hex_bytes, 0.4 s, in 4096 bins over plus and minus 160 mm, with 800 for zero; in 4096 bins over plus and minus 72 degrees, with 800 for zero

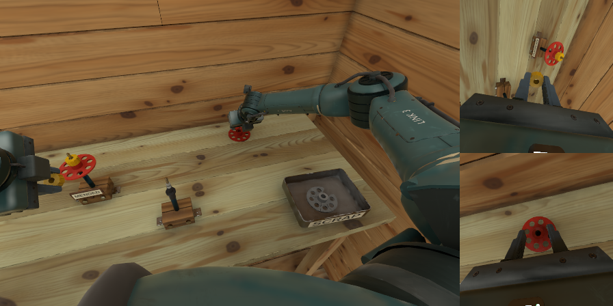R 38 504 643, -15 80 58, 96 -1 26, 44. L -333 319 241, -15 84 52, -25 -54 81, 24. Base. Head -25 46. Camera 1354, 0 71 70, 100 0 0

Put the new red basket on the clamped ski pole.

7708009148008008009A0800800800800800800FF1800800800800800
